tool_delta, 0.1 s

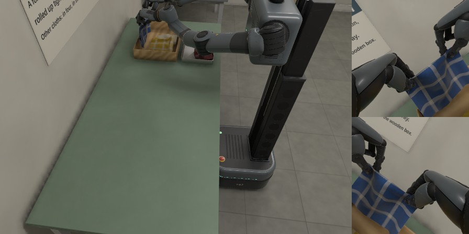R -178 751 1586, -53 84 -14, -84 -54 -5, 0, tips 17 35 125, 24 51 125, 6 51 124, -14 43 56. L -196 749 1449, -46 84 28, 79 53 -29, 0, tips 16 -34 124, 24 -51 125, 6 -52 125, -14 -42 56. Base. Camera 963, 1 73 68, 100 -1 0

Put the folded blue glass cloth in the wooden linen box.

R496503514498501497499t501521493i499490497m500492496r500500500 L499503511502498499499t503481494i499511496m500508496r500500501 B500500500
